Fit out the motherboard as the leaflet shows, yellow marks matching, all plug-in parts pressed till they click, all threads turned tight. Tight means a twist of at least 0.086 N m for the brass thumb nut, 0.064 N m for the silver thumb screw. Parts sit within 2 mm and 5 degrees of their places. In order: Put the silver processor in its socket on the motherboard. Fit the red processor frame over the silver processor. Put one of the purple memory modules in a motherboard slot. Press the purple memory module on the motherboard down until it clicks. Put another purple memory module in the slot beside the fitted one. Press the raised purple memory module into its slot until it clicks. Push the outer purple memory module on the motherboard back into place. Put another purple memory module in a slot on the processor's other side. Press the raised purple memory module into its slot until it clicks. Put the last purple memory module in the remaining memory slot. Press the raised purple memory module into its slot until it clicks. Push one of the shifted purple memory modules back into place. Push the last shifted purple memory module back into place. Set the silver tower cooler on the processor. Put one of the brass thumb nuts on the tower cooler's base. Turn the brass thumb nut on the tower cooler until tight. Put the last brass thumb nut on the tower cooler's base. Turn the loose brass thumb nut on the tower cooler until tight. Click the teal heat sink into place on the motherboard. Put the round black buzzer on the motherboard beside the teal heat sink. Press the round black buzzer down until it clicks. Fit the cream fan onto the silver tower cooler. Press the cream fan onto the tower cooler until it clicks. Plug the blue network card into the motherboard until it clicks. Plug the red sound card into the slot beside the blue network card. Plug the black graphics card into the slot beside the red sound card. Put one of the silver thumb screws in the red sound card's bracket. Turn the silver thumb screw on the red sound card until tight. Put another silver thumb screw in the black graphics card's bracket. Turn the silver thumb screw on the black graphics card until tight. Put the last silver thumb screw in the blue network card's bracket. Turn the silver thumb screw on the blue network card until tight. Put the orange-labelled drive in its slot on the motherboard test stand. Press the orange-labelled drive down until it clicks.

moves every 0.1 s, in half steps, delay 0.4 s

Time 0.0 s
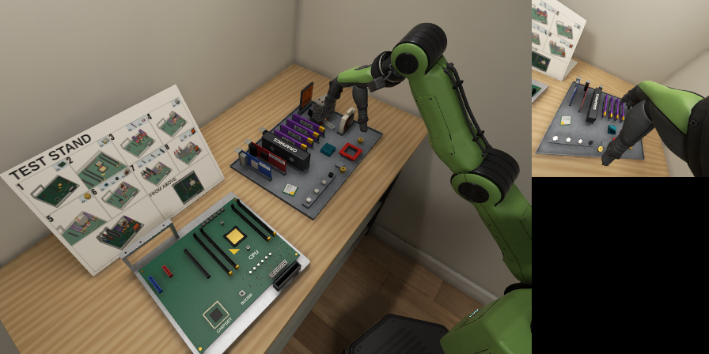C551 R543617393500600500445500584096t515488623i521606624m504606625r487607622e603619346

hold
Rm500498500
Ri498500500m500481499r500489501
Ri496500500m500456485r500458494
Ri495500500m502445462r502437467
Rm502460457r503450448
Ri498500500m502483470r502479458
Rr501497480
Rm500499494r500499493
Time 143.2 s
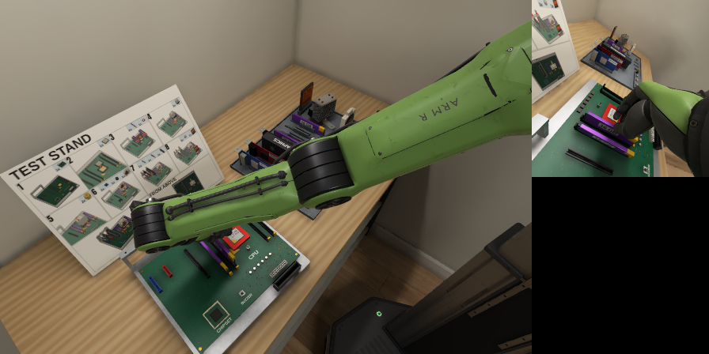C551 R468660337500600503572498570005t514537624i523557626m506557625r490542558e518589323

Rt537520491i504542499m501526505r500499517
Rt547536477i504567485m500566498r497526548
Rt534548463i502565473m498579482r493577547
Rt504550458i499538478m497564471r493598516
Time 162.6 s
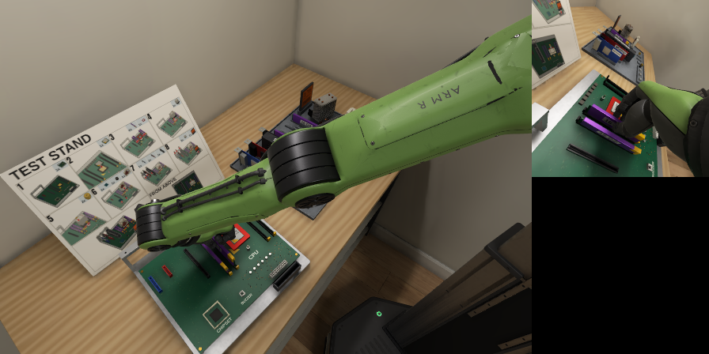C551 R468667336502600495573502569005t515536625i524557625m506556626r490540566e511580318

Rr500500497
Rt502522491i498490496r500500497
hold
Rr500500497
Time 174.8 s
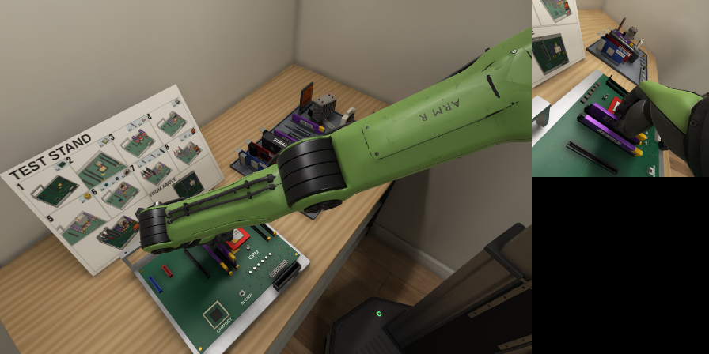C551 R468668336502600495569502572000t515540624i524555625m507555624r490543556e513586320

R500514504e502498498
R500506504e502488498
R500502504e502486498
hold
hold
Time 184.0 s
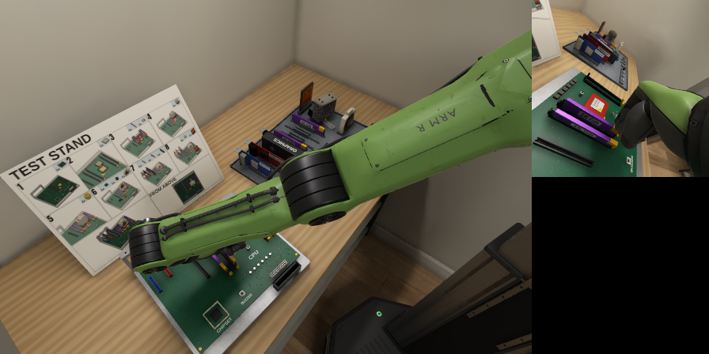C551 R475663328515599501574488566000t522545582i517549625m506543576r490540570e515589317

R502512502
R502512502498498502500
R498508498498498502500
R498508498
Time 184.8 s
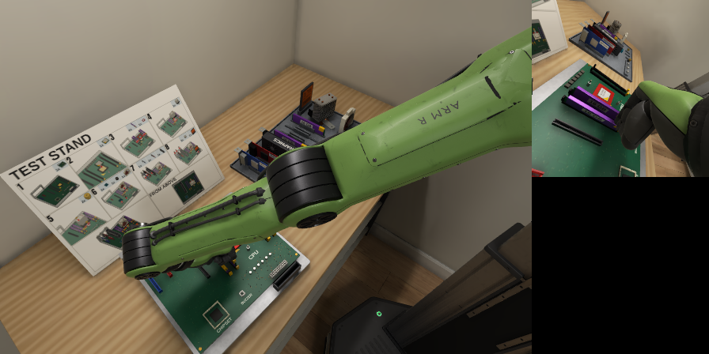C551 R470665323508600496576497565000t521544581i517548625m507543574r490540567e510583312

R506504506502502498500
R506504506i499503501
Ri499504501
Ri499505502
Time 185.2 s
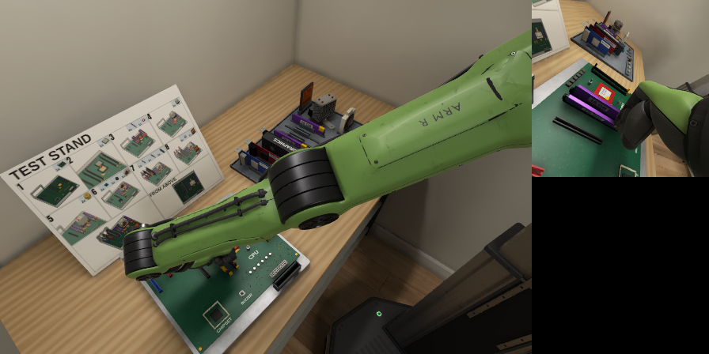C551 R470666323508600496576497565000t521544581i518546624m507543574r490540567e511583312

hold
hold
Ri499505502
Ri499506502
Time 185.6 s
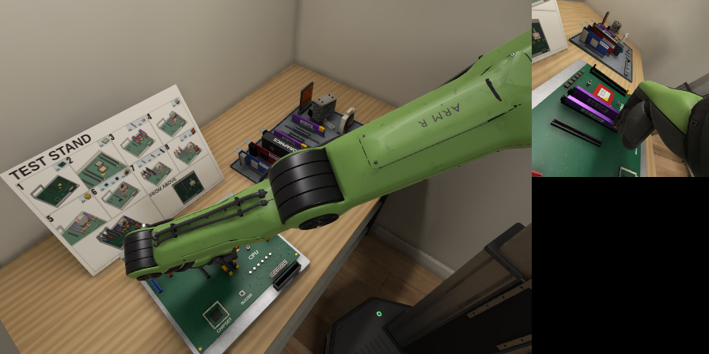C551 R470665323508600496576496565000t521544580i518545624m507543574r490540567e511584313

R504506506500498498500
R508506508500494498500i499506502
R510506508500492498500
R506506506500494500500
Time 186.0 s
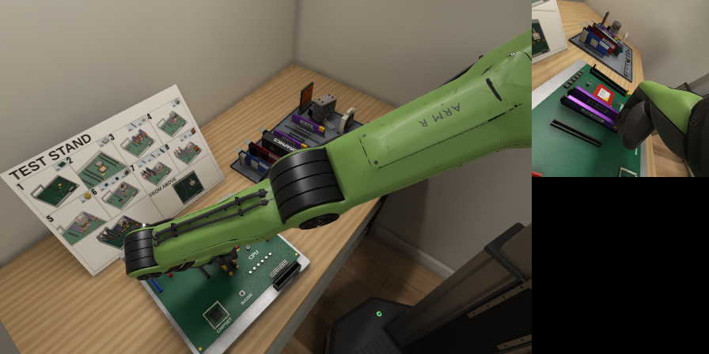C551 R471665324508600497576496565000t521544580i518546624m507543574r490540567e511584313

R504506502500496500500
hold
hold
Ri500499500
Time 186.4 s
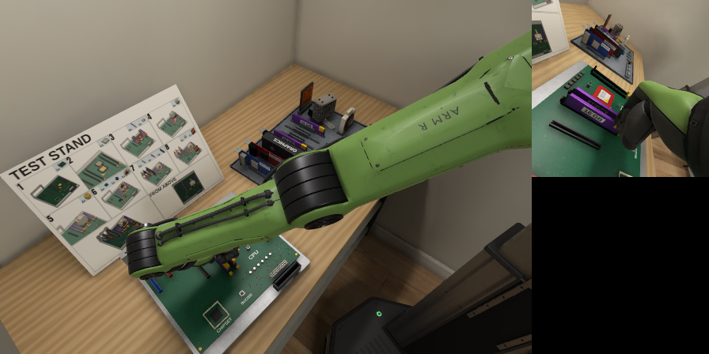C551 R471665325509600497574495567000t521544580i517549625m507543574r490540567e514587314

hold
R498504496500502500500
R490504490498504502500i500499500
R489504487498506502500
hold
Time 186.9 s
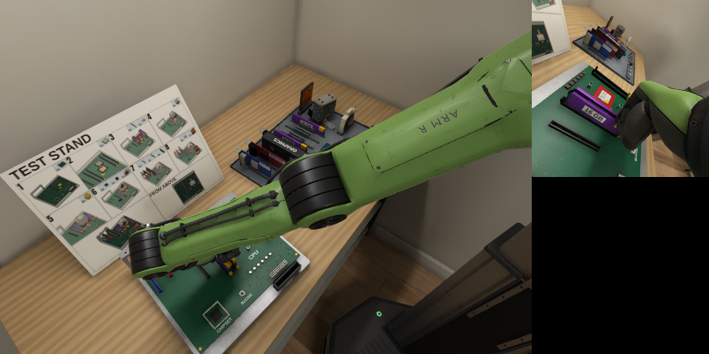C551 R472666325509600497573495569000t521544580i517551626m507543574r490540567e515589315

Ri501495499
Ri501496499
hold
Ri500498499
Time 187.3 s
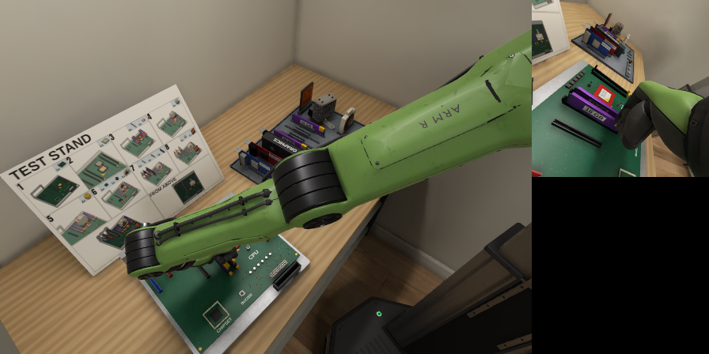C551 R470665324508600496575497566000t521544580i517552626m507543574r490540567e512585313

hold
hold
Ri499502501
Ri499503501
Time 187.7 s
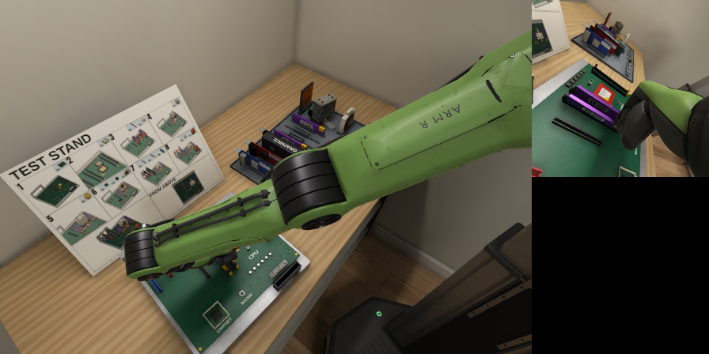C551 R470665323508600496575497566000t521544580i518547624m507543574r490540567e512585313

R502502500
R502498500500498500500
R502494500500496500500
R502490500500494500500
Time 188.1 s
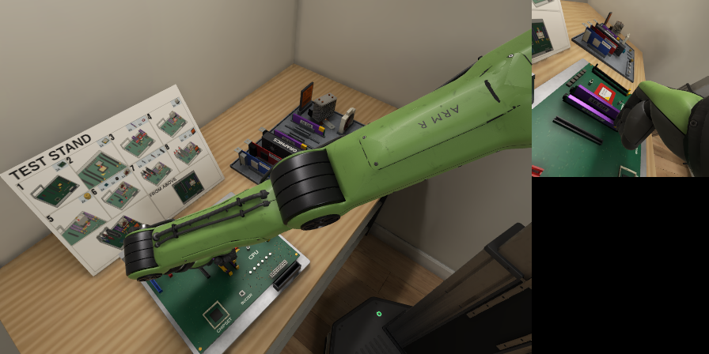C551 R470666323508600496575497566000t521544580i518544623m507543574r490540567e512585313

R502476500502496498500i500502501
R500460500502496496500
R500464500
Ri499502501
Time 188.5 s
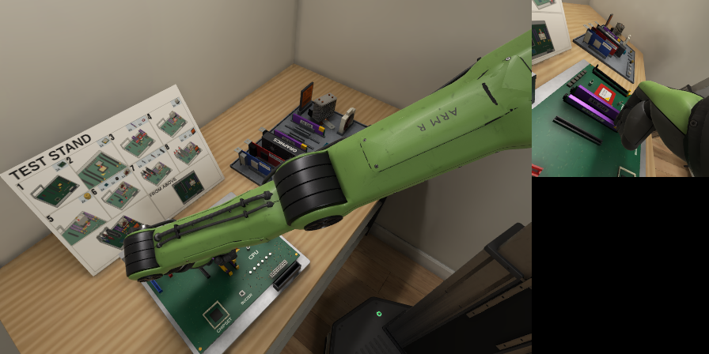C551 R470665323508600496573497568000t521544580i518545623m507543574r490540567e513587314

hold
hold
R496514496500506500500
R494528494498510502500
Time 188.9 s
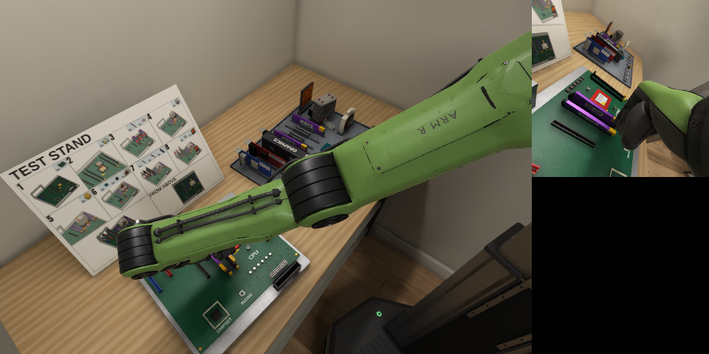C551 R470659323510600498572495570000t521544580i518547624m507543574r490540567e516590316

R494526494498510502500
R498518498
R500512500500502502500
R500510500500500504500
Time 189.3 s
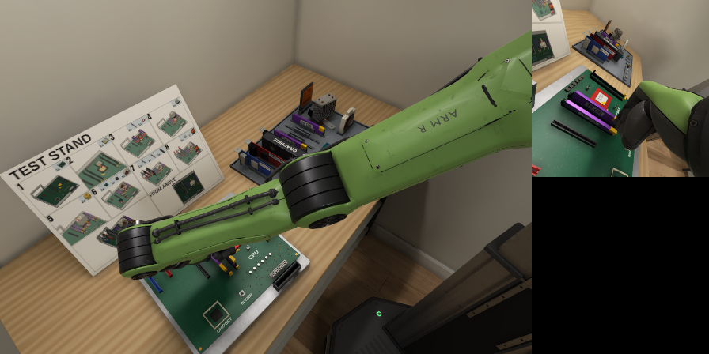C551 R470660323510599497573495568000t521544580i517547624m507543574r490540567e515589315

R500508500
R500508500
R500508498498498500500
R500506498
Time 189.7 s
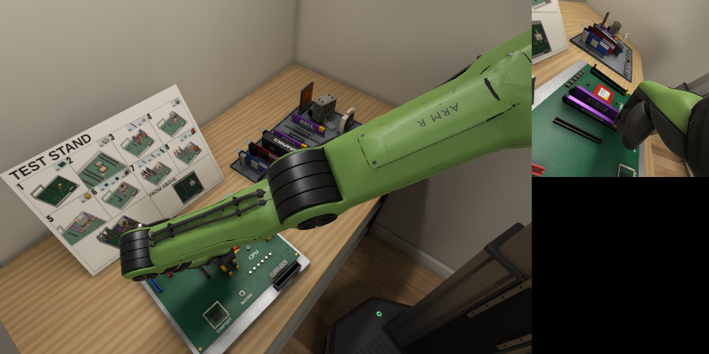C551 R469664323508600496576496565000t521544580i517547624m507543574r490540567e511583312

R504506502
R506504506502500498500
R508504506
R508506508502500498500
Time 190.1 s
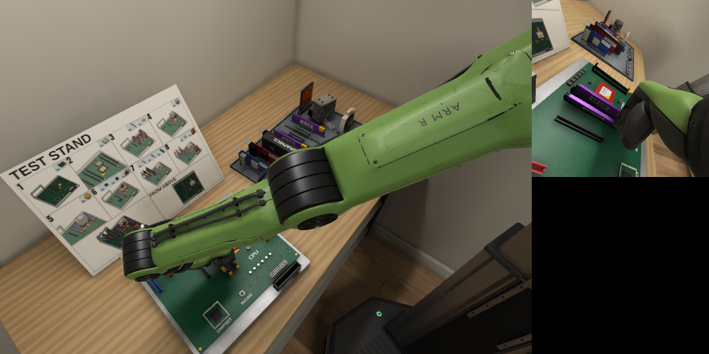C551 R469666322507600495575498566000t521544580i517546624m507543574r490540567e511583312

hold
R504506506500500498500
R504506504
hold
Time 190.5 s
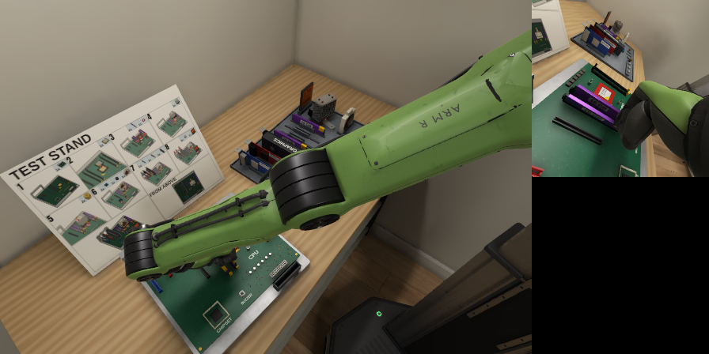C551 R470666323508600496575497566000t521544580i518545623m507543574r490540567e511584312

Ri499505502
hold
Ri499507502
R506506506500496498500i499508502
R510506510502492498500i499506502
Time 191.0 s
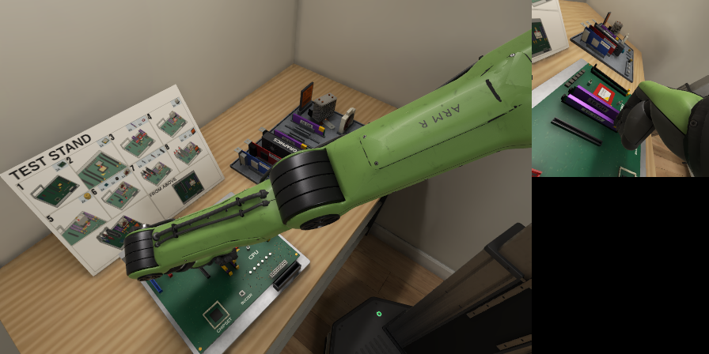C551 R470666323508600496575496566000t521544580i518544623m507543574r490540567e511584313

R510506510i499507503
R506506506500496500500i499508503
Ri499506502
hold
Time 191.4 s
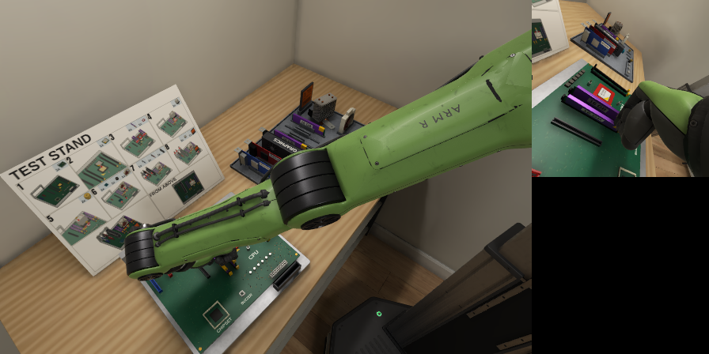C551 R471666324509600496575496567000t521544580i518545623m507543574r490540567e512585313

Ri499504501
R502506500
hold
R496506494498504500500i500502501
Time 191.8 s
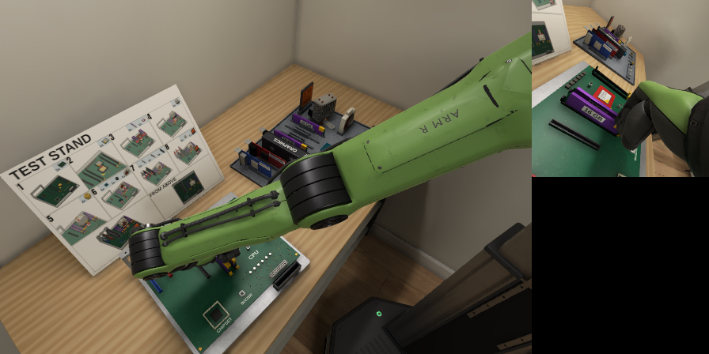C551 R472665325509600497572496569000t521544580i517551625m507543574r490540567e515589315

R492506490498506502500i500501500
R494506490498506502500i500501500
Ri500498499
Ri500499500
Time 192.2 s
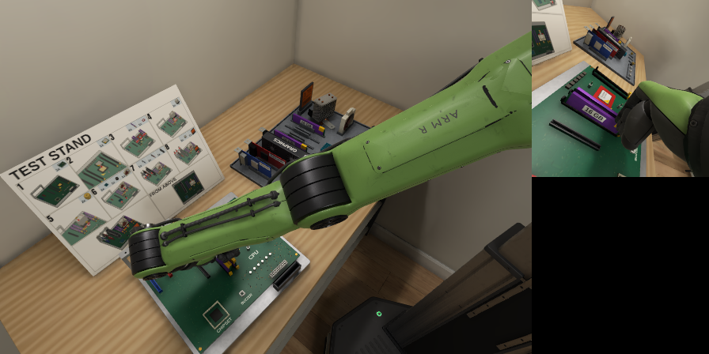C551 R472665325509600497572496569000t521544580i517552626m507543574r490540567e515589315

R500508498i500499500
hold
Ri500499500
hold
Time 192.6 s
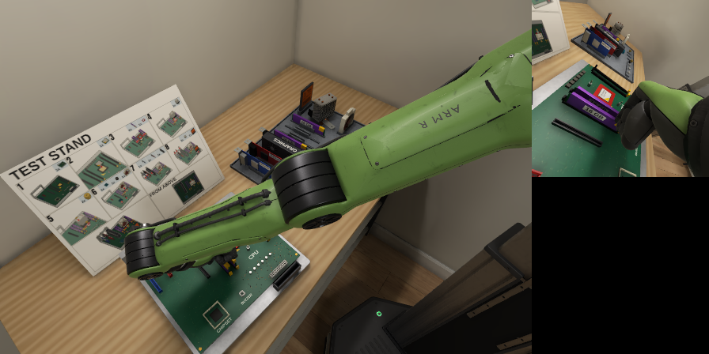C551 R470665324508600496575497566000t521544580i517551625m507543574r490540567e512585313

R500506498500498500500i500499500
R500502500
R502496500500496498500
R502488500500494498500
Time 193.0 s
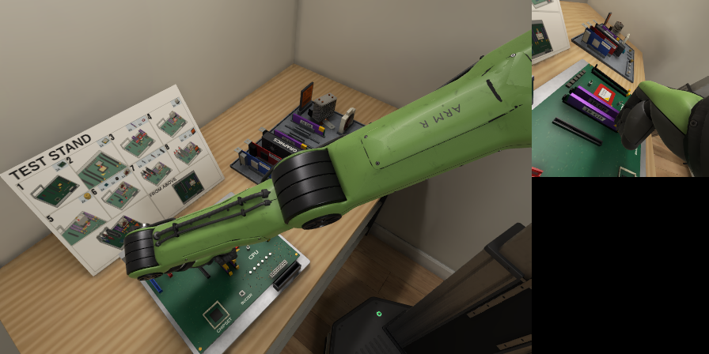C551 R470665323508600496575497566000t521544580i517549625m507543574r490540567e512585313

R502472500502494498500
R500460500502496496500
R500470500
hold
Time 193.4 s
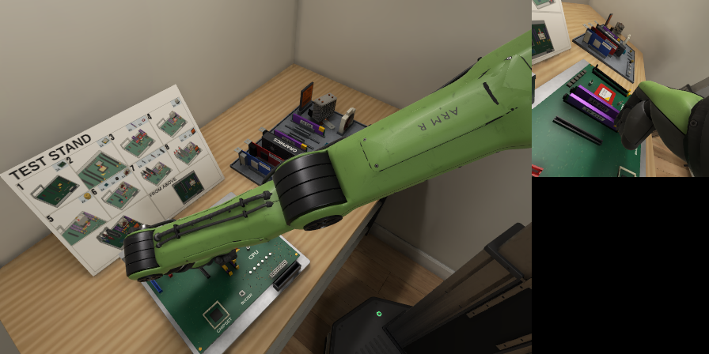C551 R470665323508600496574497568000t521544580i517547624m507543574r490540567e513587314

hold
hold
hold
hold
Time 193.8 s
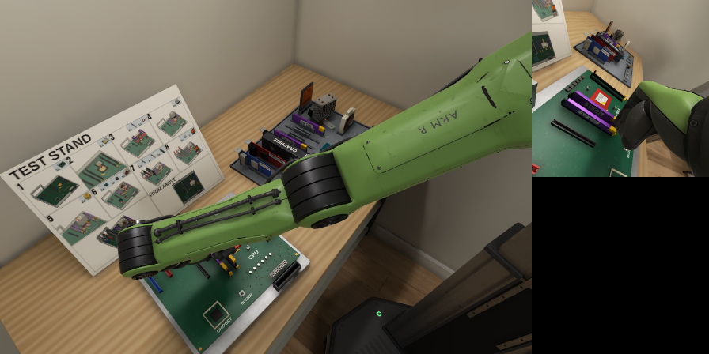C551 R470659323510599497571495570000t521544580i517547624m507543574r490540567e516590316

R500512500500504502500
R498524498500506502500
R498524498500506502500
R500518498500506500500
R500514500500504500500
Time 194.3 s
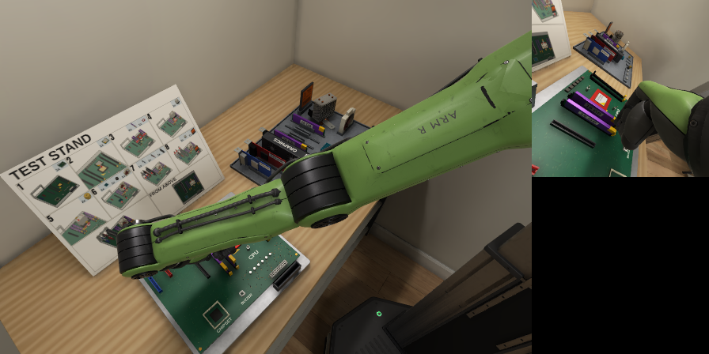C551 R470659323510599497571494570000t521544580i517547624m507543574r490540567e516590316

R500510500498502502500
R500508500
R500508500
R500506500500500502500
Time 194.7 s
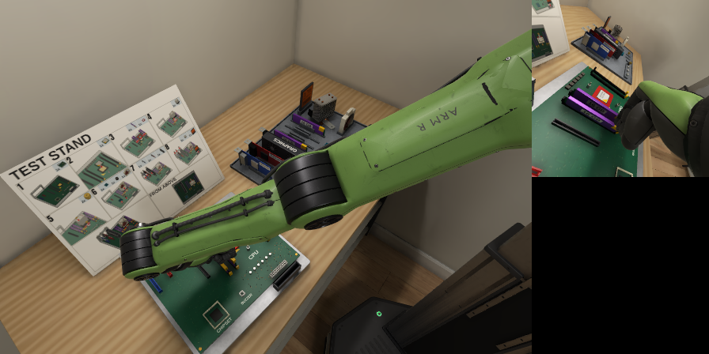C551 R470663323509600497574495567000t521544580i517547624m507543574r490540567e513586314

R500504500
R502504500
R504504502i500502501
R504504502500500498500
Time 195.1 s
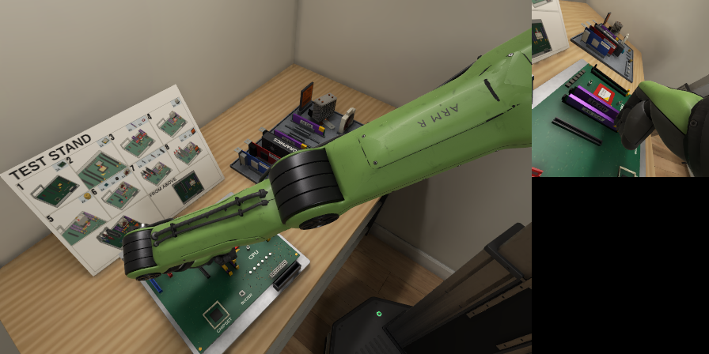C551 R470665323508600496575496566000t521544580i517547624m507543574r490540567e511584313

R506504504i499503501
Ri499504501
hold
Ri499505502
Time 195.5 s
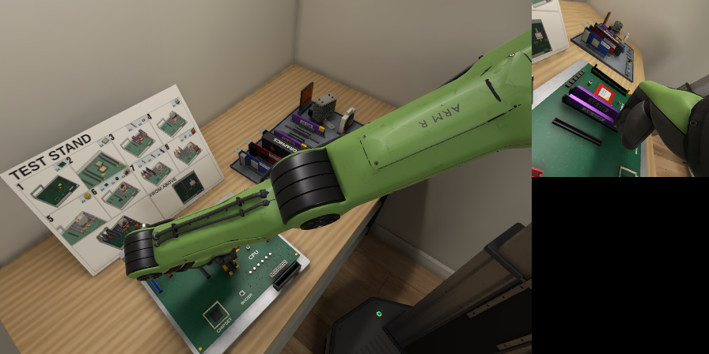C551 R470665323508600496575497566000t521544580i518546624m507543574r490540567e512585313

Ri499505502
hold
Ri499506502
hold
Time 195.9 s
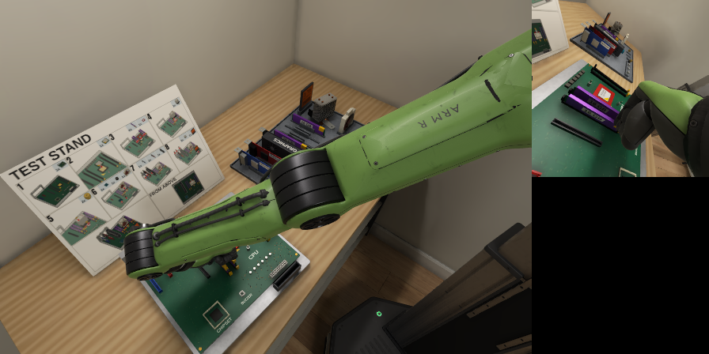C551 R470666324509600496575496566000t521544580i518545624m507543574r490540567e512585313

R504506502500498500500
R506506504i499506502
R506506504500496498500
hold
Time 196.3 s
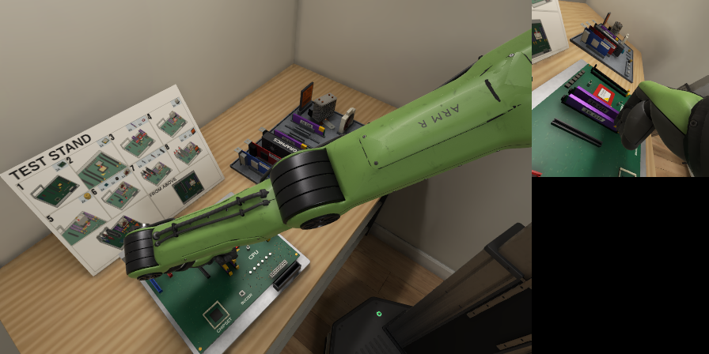C551 R470665324508600496575496566000t521544580i517547624m507543574r490540567e512585313

R504506502
R504506500
Ri499503501
hold
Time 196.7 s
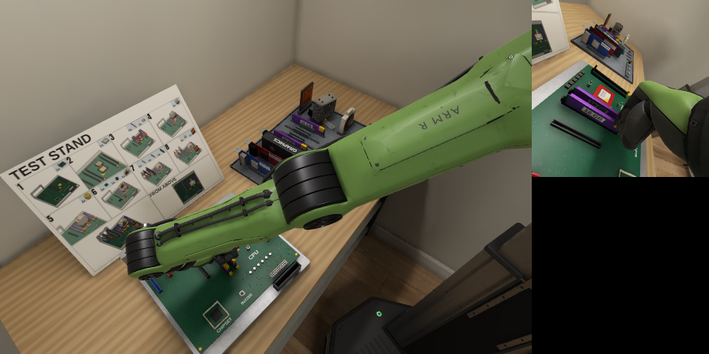C551 R471665324509600497574496567000t521544580i517548625m507543574r490540567e513586314

Ri500502501
hold
R500506496500500500500i500501500
R496506494500502502500
Ri499503501
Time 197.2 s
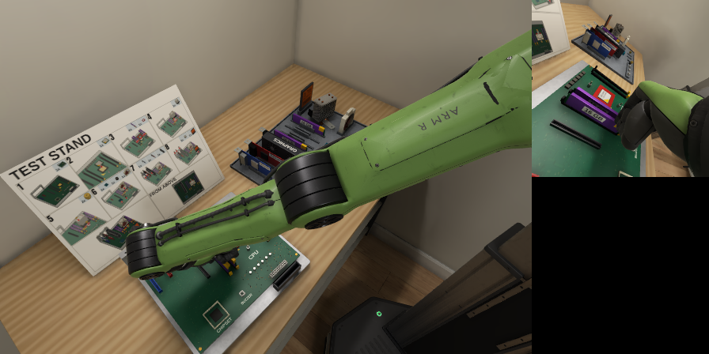C551 R471665324509600497574496567000t521544580i517550625m507543574r490540567e513587314

Ri499504501
Ri499503501
Ri500498499
hold
hold
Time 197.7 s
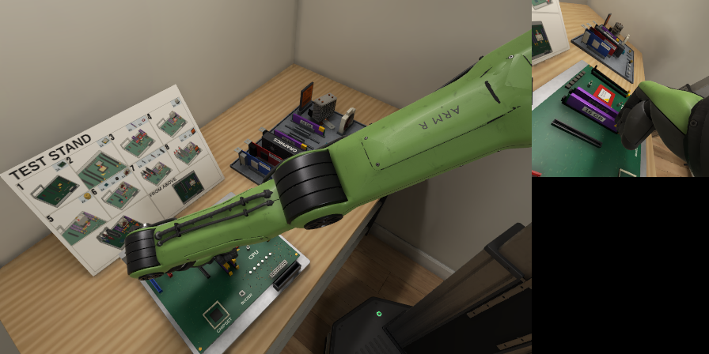C551 R470665324508600497575496566000t521544580i517551625m507543574r490540567e513586314

Ri500496499
Ri500498500
hold
hold
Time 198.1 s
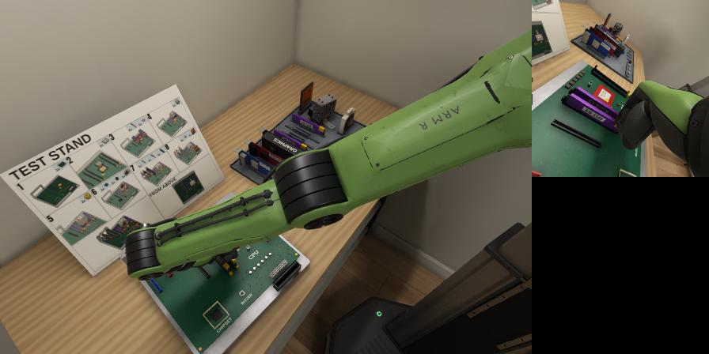C551 R471665324508600497575496566000t521544580i517549625m507543574r490540567e513586314

R500502498i500501500
R500498498500496498500
R500494500
R500488500500496498500
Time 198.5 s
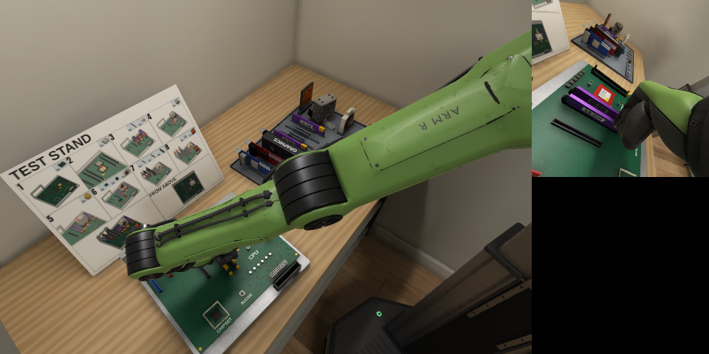C551 R471665324508600497575496566000t521544580i517546624m507543574r490540567e513586313

R500472500502498498500
R500460498502500496500
R500470500502500496500
hold
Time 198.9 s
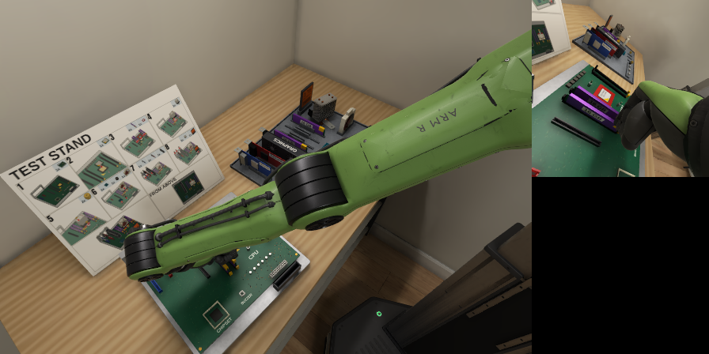C551 R471665324509600497573496568000t521544580i518545624m507543574r490540567e514587314

hold
hold
hold
hold
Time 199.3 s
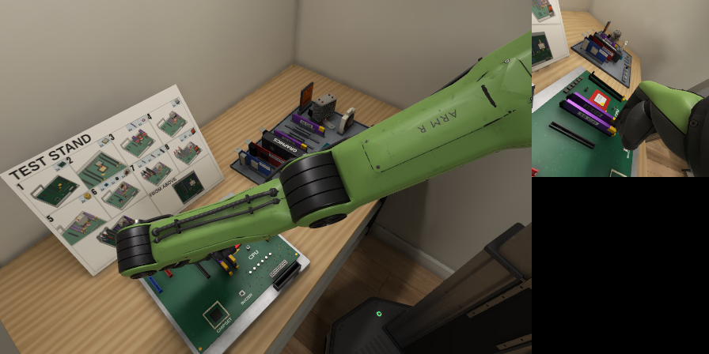C551 R470659324511599498573493568000t521544580i518545624m507543574r490540567e515589316

Rt500501507i499510503m499500504
Rt498494527i498528506m499504522
Rt496471542i503548503m498525542
Rt495447533i504549498m499549542
Rt496453515i506533496m501556526
Rt498472501i505518496m502535508
Rt499489498m502518500
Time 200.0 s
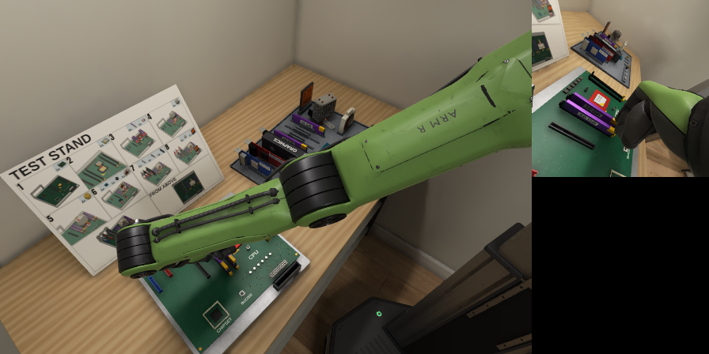C551 R471659324511599498573493568000t520542599i516562628m506544590r490540567e515589316

hold
Rm500504500
Ri500501500
hold
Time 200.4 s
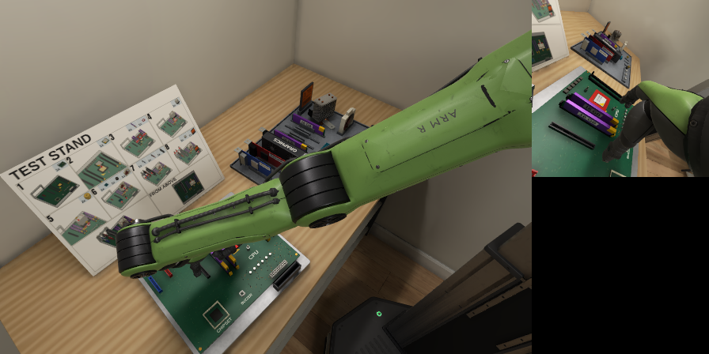C551 R471659324511599498573493568096t515490624i523604625m506601625r490540567e515589316

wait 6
R498484500498504492500t500512502i500493501m500493500
R496468500497510486500t500517502i500488501m500488500
R494456500497512482500t500515501m500488500
R496450500493512482500t500510500i500495498m500488500
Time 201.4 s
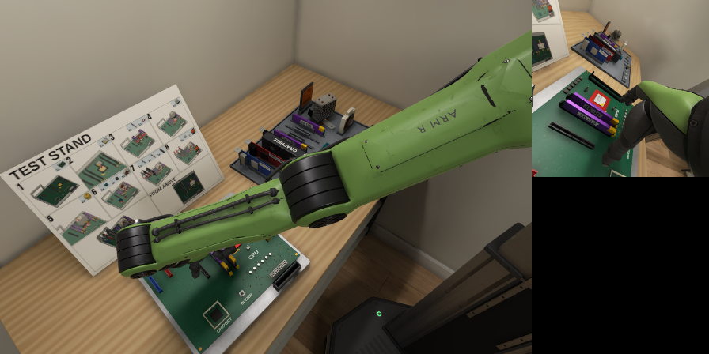C551 R471659324511599498573493568096t515488623i524604625m506607625r490540567e515589316

R494446502487506483500t500510500i500493499m500488500
R494450502483500485500t500513500i500490500m500488500
R498470502488498491500t500512500i500488500m500488500
Rt500510500i500489500m500488500
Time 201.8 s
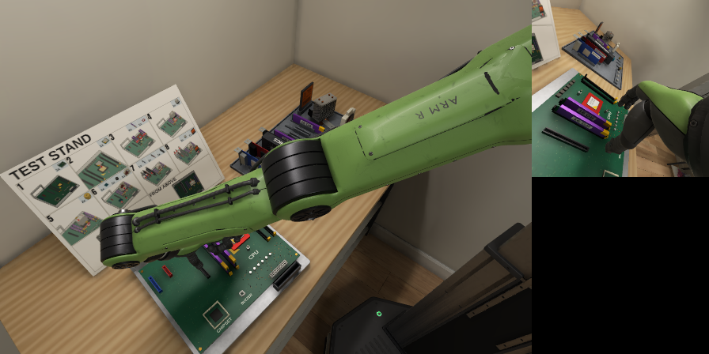C551 R470652324521598495576487564074t515504625i524592626m506594625r490540567e509581314

Rt500509500i500488500m500488500
Rt500509500i500488500m500488500
Rt500511500i500487500m500488500
Rt501507498i500496499m500497499r500500499 B500500501
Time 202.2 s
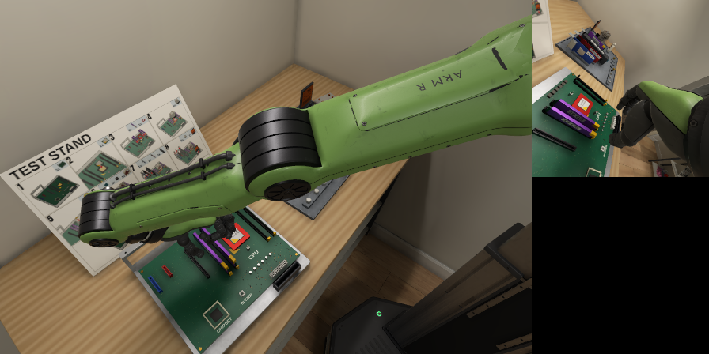C551 R469643324529595485576487564046t515518625i524580626m506579625r490540567e502568313

Rt500502500i500497500m500498500 B498500508
Rt500506498i499495499m500496499 B495500522
R500498498500498500500t502521493i498487497m500488496r500500498 B491500538
Rt500503499i500498499m500498499r501500500 B488499552
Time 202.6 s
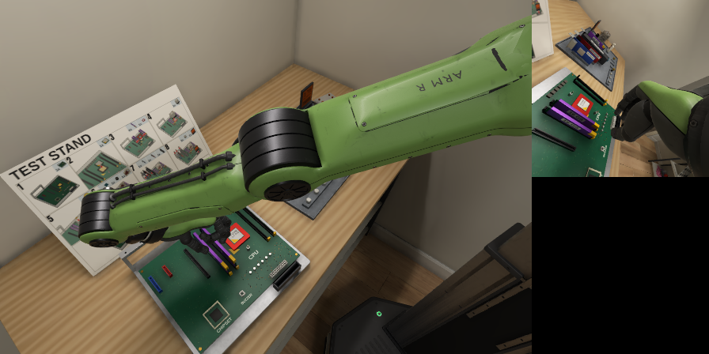C551 R469644324529595486576487564023t515528625i524567626m506565625r490540567e502568313

R502498496t501511496i500494498m500495498r500500499 B485499563
R502500496t499489504i501505502m500504503r500500501 B484499571
Rt500501500i500499500m500498500r500500499 B483499575
Rt499490503i501504502m500504502r500500501 B483499575
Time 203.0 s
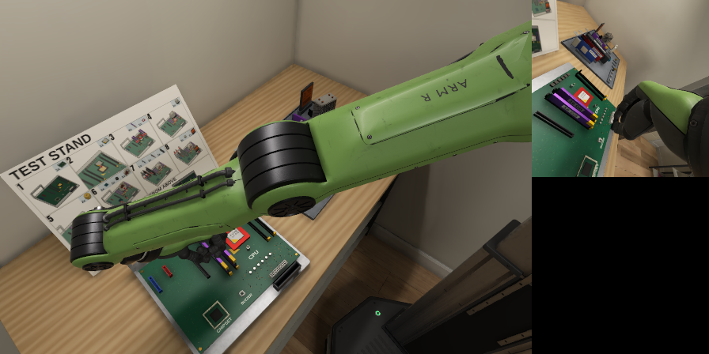C551 R469643314530595488570487570000t516543621i522556624m506556623r490540565e502568308

B483499571
B485499564
Ri500501500 B487499553
B491499540
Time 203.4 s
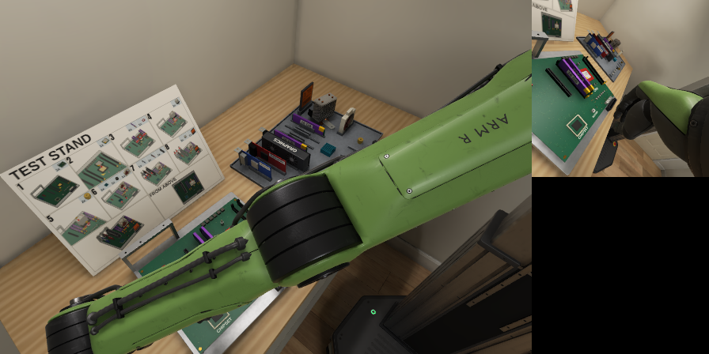C551 R473643287532595494554487583003t516539622i523558624m506557624r490540565e506569289

B494500524
R498500502 B496500507
R498500504 B489500489
B476500472
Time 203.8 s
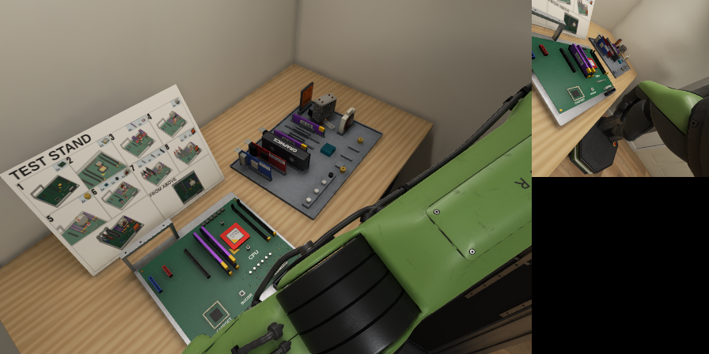C551 R480643266532595500539487591012t515533624i524561626m506560625r490540566e514569272

R502498510498502500500 B461501458
B449502447
R505494512 B443503441
B442503441
